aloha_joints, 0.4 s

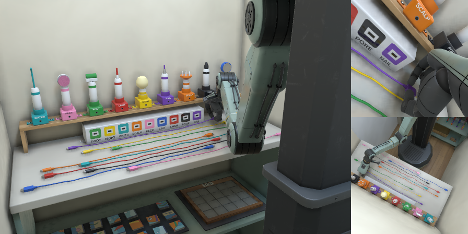R joints 21 23 90 3 -70 -22, 710 -221 23, 8 -21 -97, 99 -5 9, 3, tips 21 39 129, 25 69 132, 8 53 78, -14 50 70. Torso joints 664. Base. Camera -456 454 533, 87 -36 -35, -38 -92 -2
[0.364, 0.403, 1.576, 0.057, -1.217, -0.377, 0.02, 0.021, 0.039, 0.129, 0.025, 0.069, 0.132, 0.008, 0.053, 0.078, -0.014, 0.050, 0.070, 0.664, 0.000, 0.000, 0.000]

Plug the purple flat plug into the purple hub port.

[0.373, 0.406, 1.674, 0.061, -1.321, -0.378, 0.00, 0.024, 0.056, 0.121, 0.028, 0.052, 0.122, 0.008, 0.054, 0.075, -0.014, 0.052, 0.066, 0.664, 0.000, 0.000, 0.000]
